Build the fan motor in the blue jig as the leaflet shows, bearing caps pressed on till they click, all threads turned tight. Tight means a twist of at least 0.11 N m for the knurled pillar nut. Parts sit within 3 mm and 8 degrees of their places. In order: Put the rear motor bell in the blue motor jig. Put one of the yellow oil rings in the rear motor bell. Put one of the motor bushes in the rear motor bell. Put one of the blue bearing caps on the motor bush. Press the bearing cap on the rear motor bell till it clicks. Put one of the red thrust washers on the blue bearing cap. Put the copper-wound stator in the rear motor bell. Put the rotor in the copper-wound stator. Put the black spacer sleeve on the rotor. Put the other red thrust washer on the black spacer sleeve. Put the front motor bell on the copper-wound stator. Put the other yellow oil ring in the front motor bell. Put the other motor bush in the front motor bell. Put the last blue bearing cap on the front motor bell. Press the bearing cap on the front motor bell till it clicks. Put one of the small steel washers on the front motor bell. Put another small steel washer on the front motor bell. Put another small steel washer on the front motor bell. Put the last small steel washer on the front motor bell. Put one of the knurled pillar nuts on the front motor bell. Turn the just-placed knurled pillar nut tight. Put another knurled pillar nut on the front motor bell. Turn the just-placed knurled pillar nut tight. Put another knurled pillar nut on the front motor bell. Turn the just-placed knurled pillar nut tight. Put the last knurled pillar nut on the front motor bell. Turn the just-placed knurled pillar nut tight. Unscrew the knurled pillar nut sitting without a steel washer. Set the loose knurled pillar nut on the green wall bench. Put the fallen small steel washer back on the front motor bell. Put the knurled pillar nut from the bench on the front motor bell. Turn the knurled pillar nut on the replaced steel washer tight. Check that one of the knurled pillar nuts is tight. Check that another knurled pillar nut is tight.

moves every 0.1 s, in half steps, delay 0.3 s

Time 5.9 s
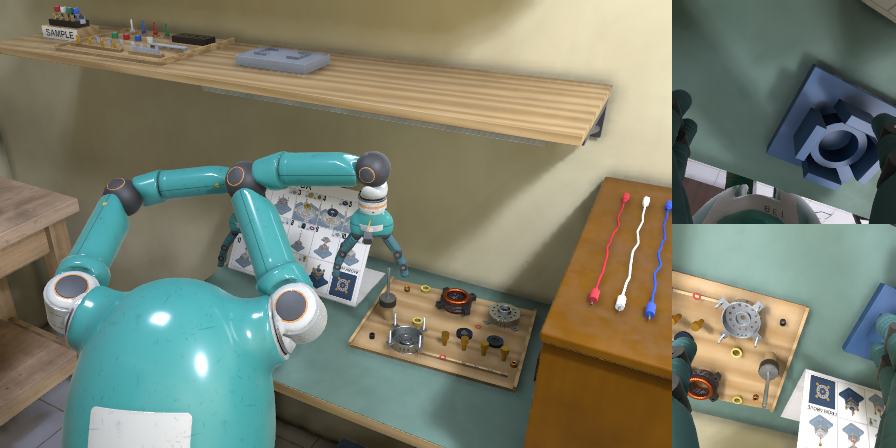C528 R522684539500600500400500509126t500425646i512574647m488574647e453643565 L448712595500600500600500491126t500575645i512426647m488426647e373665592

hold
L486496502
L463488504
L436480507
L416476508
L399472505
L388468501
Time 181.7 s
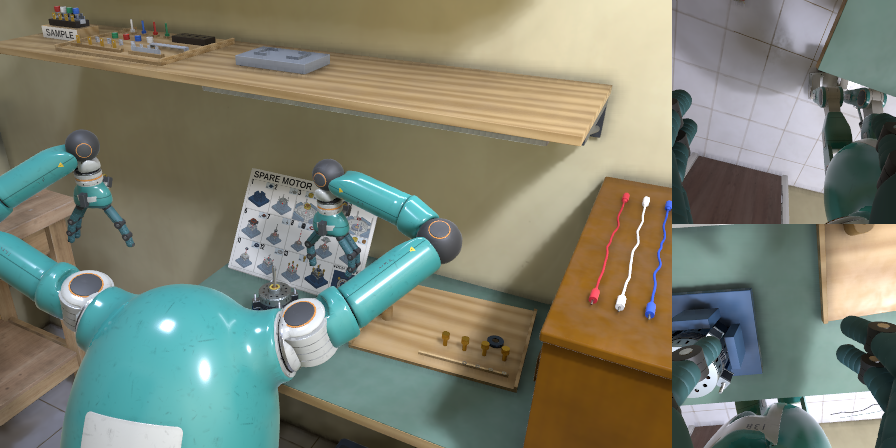C528 R510704571503600498589497454077t500448645i512542643m488540642e560661522 L362685577500600500598500479126t500575645i512426647m488426647e305662544

R616536486t500510491i500498496
R614538484t500509489
R614538481500500500500t500504493m500500499
R613538480t500503495
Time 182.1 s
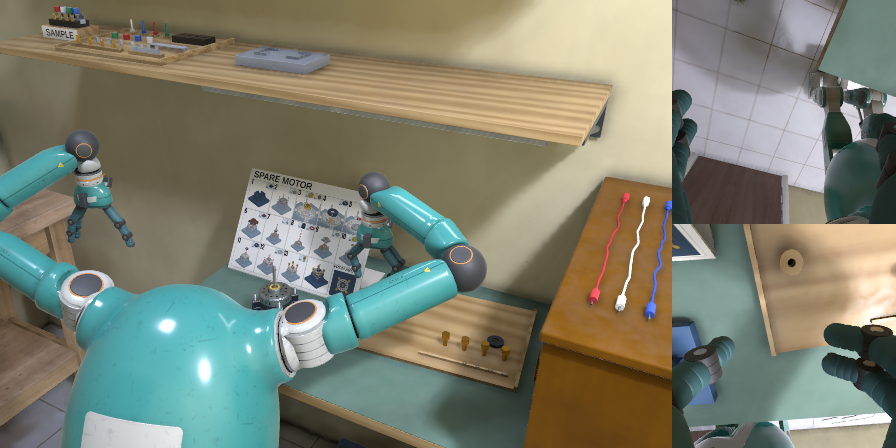C528 R535711569502600498589497454056t500460640i512533632m488532632e567666505 L362685577500600500598500479126t500575645i512426647m488426647e305662544

R612542478t500502497
R610544477t500501502i500498499m500498500
R611544474501500501500t500499501i500500499m500501500
R605544474t500500499m500499500
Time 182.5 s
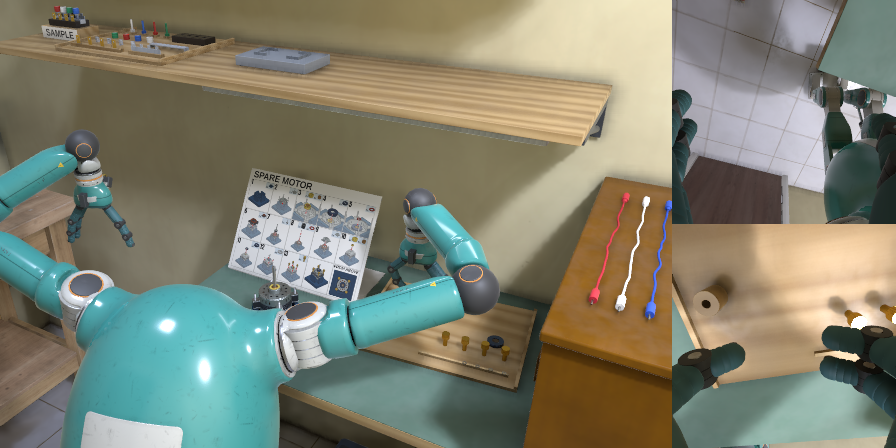C528 R559719565502600498589498454049t500466631i512532631m488532630e568667493 L362685577500600500598500479126t500575645i512426647m488426647e305662544

R597544473t500501496i500501500m500501500
R588544473t500501498
R575542476t500501499
R561538481
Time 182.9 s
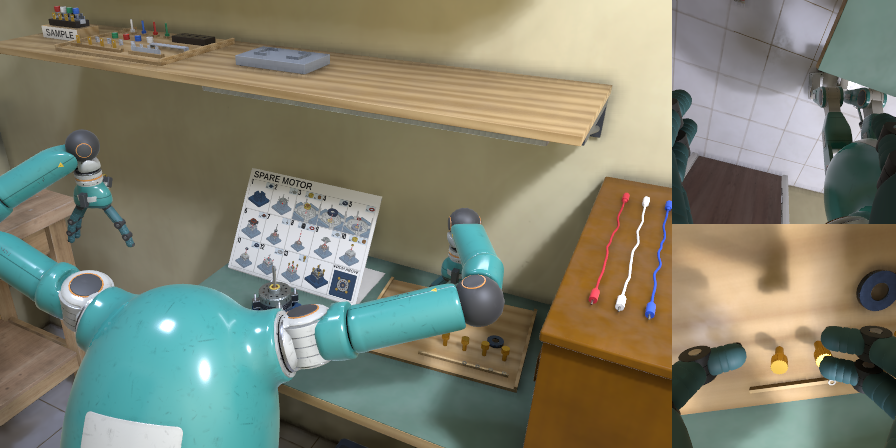C528 R582729559501600499589499454049t500466631i512532630m488531631e568668487 L362685577500600500598500479126t500575645i512426647m488426647e305662544

R545536487
R530534489
R514520495
hold
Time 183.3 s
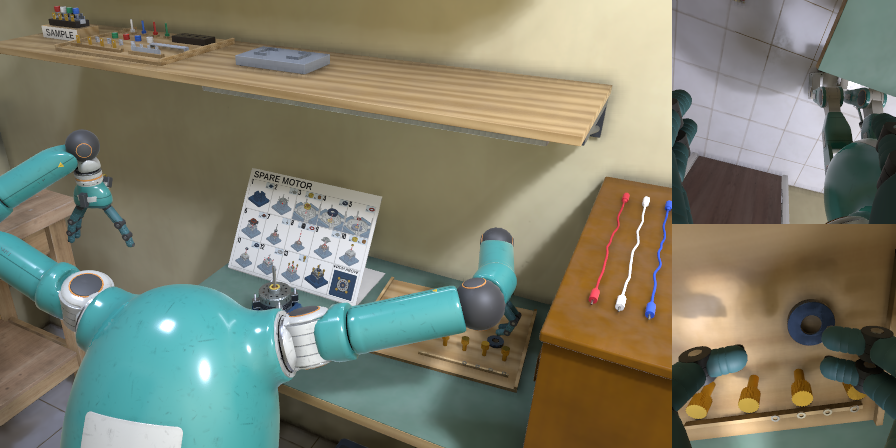C528 R595737555501600499589499454048t500467630i512532630m488532630e569669487 L362685577500600500598500479126t500575645i512426647m488426647e305662544

hold
hold
hold
hold
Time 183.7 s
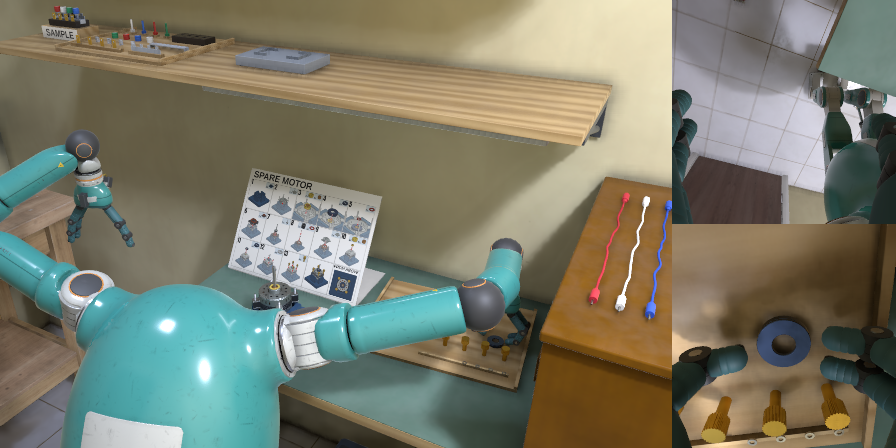C528 R598740554501600499589499454048t500467630i512532630m488532630e569669487 L362685577500600500598500479126t500575645i512426647m488426647e305662544

R500504500
R501508499
R501510499
R500510500
R500510500
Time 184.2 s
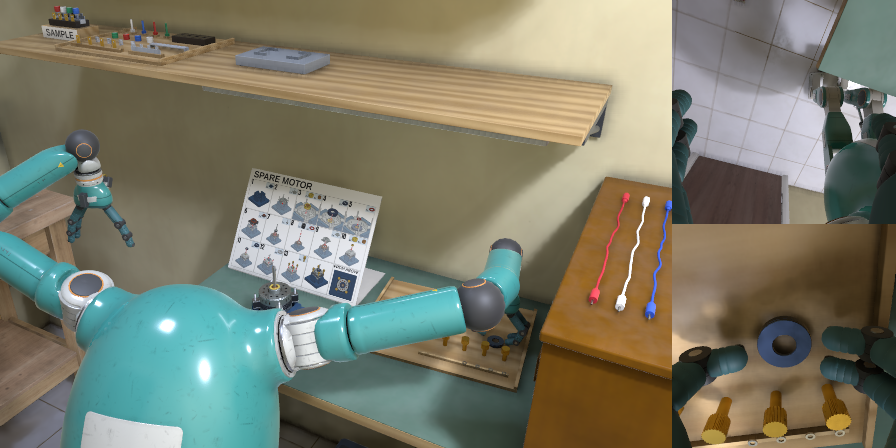C528 R598741554501600499589499454048t500467630i512532630m488532630e569669487 L362685577500600500598500479126t500575645i512426647m488426647e305662544

R500512500
R500512500
R500510500
R500500500
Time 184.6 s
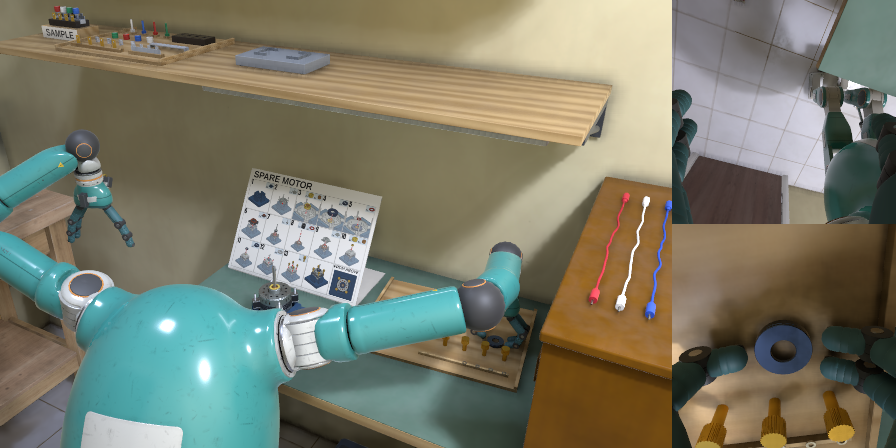C528 R598744554501600499589499454048t500467630i512532630m488532630e569670488 L362685577500600500598500479126t500575645i512426647m488426647e305662544

Rt500499501
hold
hold
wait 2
Rt500501500i500498500m500498500
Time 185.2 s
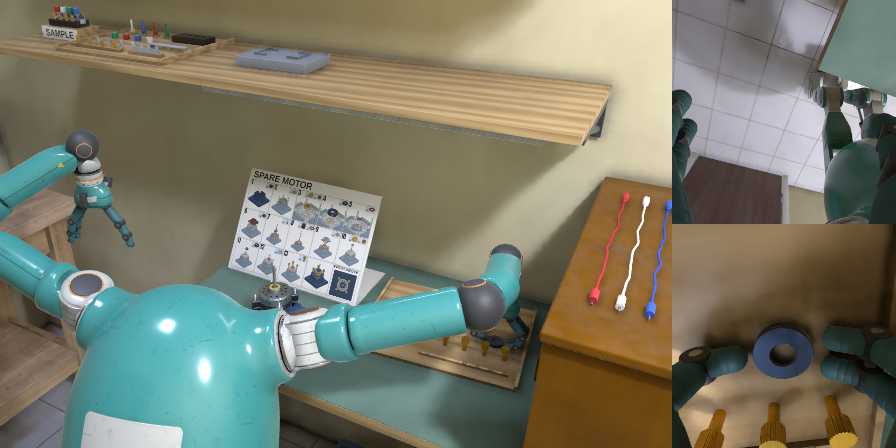C528 R598744554501600499589499454048t500467630i512532630m488532630e569670488 L362685577500600500598500479126t500575645i512426647m488426647e305662544

Rt500509500i500490500m500490500
Rt500511500i500488501m500488500
Rt500512499i500489500m500489500
Rt500500499i500501500m500501500
Rt500502498i500501498m500500498
Rt500505497i500498497m500497497
hold
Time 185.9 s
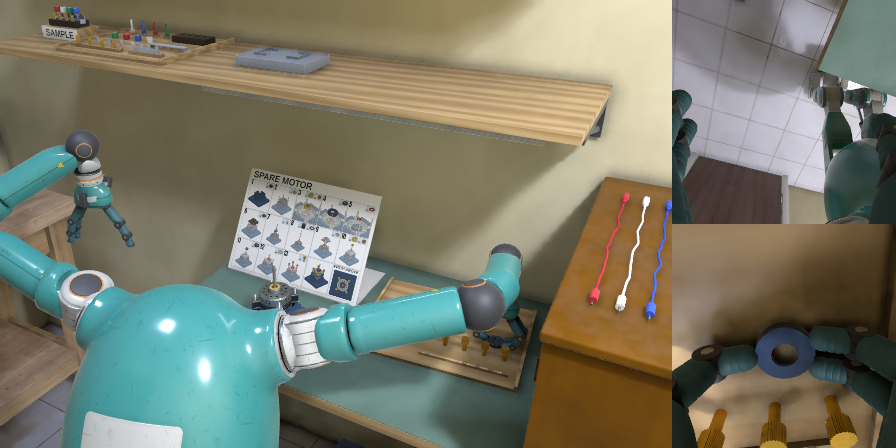C528 R598744554501600499589499454032t500474630i512523631m488524632e569670488 L362685577500600500598500479126t500575645i512426647m488426647e305662544

Rt500506498i500495499m500494499
Rm500494499
hold
Rm500494498
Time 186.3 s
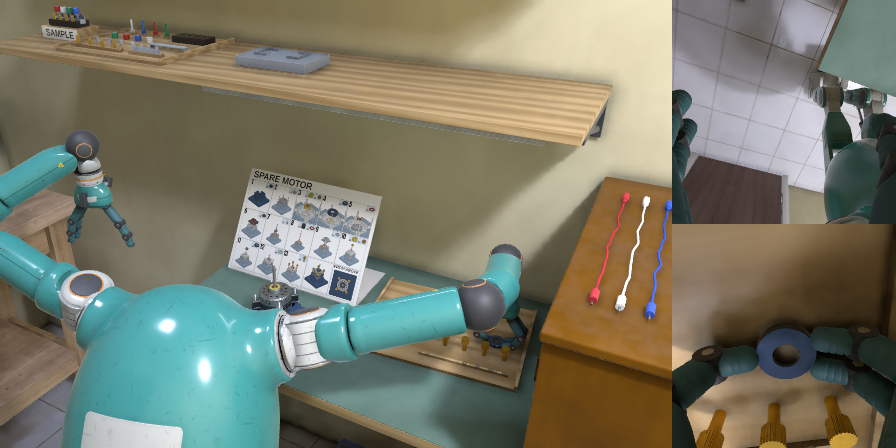C528 R598744554501600499589499454033t500475629i512524630m488525630e569670488 L362685577500600500598500479126t500575645i512426647m488426647e305662544

R493486504t500506498
R480466507
R461454513
R441454518
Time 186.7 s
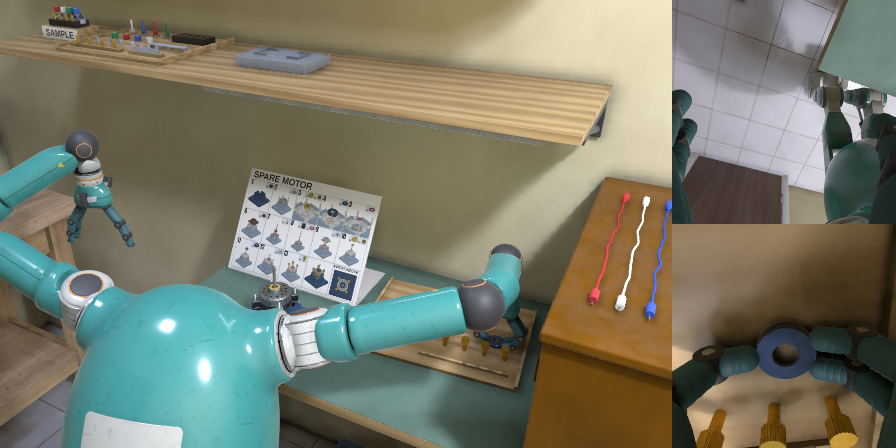C528 R598744554501600499589499454032t500475629i512524630m488524631e569670488 L362685577500600500598500479126t500575645i512426647m488426647e305662544

R421454525
R403452530
R393452530
R392456526
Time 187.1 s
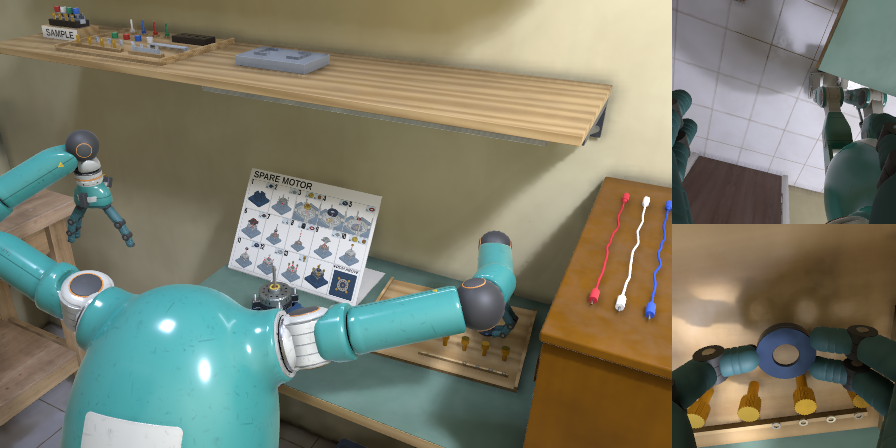C528 R588734558502600499589498454032t500475629i512524630m488524631e568668486 L362685577500600500598500479126t500575645i512426647m488426647e305662544

R389458526
R388458524
R387458523501500501500
R387462520
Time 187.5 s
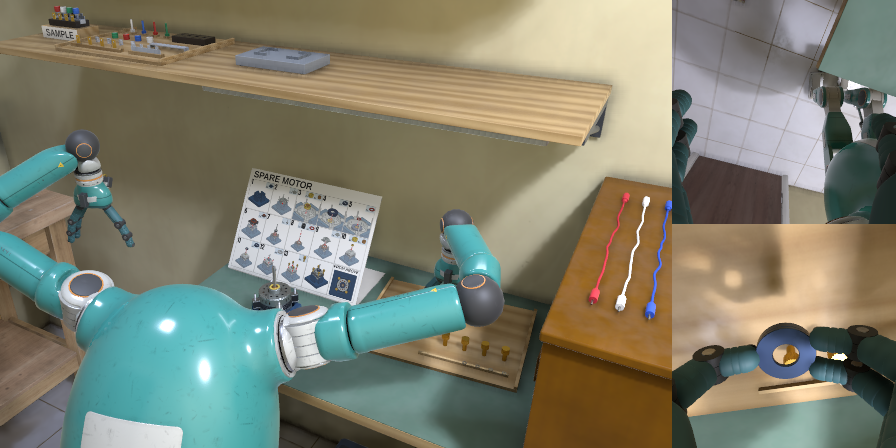C528 R562723564502600499589498454032t500475629i512524630m488524631e568668491 L362685577500600500598500479126t500575645i512426647m488426647e305662544

R386462519e492496563
R386462516e486492571
R384464514e481492575
R383466513
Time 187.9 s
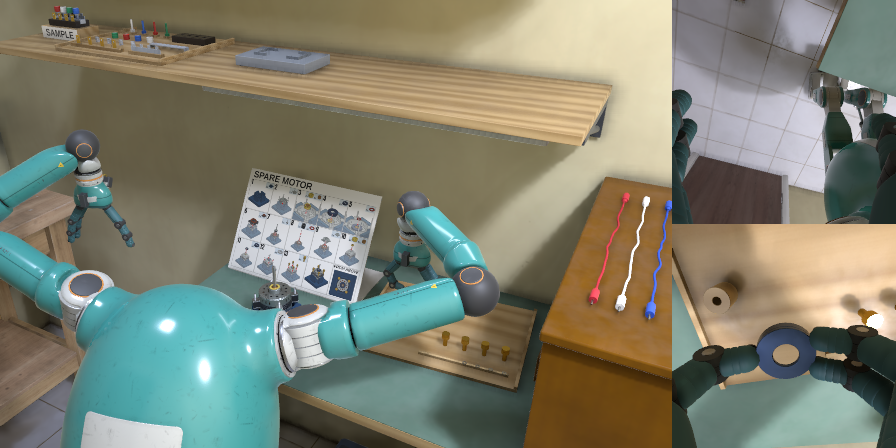C528 R540716568502600500589498454032t500475629i512524630m488524631e568668502 L362685577500600500598500479126t500575645i512426647m488426647e305662544

R383466510
R385468509
R383470507
R381472504e441476584
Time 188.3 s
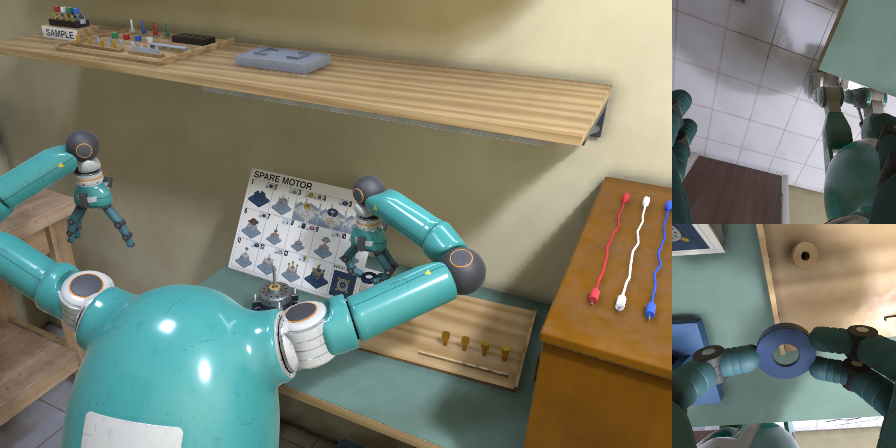C528 R512707571502600499589498454032t500475629i512524630m488524631e562666520 L362685577500600500598500479126t500575645i512426647m488426647e305662544

R384476501e434470577
R390478499e431472569
R404486500e434478558
R416492499
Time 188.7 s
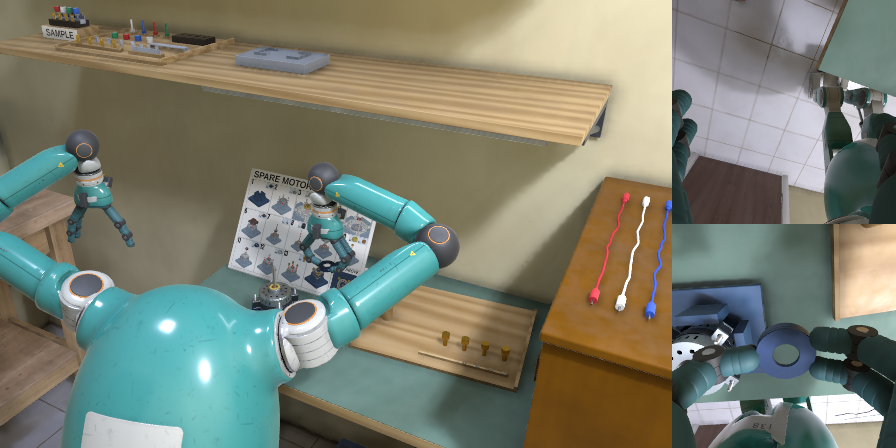C528 R490701572502600499589498454032t500475629i512524630m488524631e549661539 L362685577500600500598500479126t500575645i512426647m488426647e305662544

R435500499
R452510500
R473512500
R490506498
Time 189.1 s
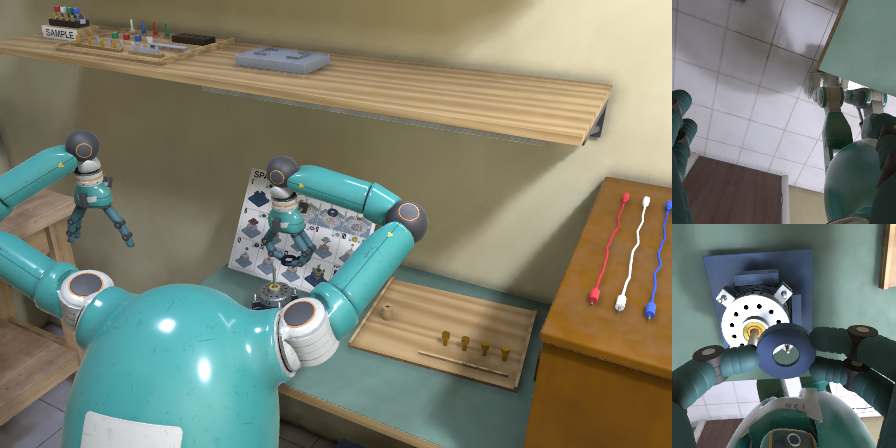C528 R468699571501600499589498454032t500475629i512524630m488524631e536658550 L362685577500600500598500479126t500575645i512426647m488426647e305662544

hold
hold
R499514501
R497530503
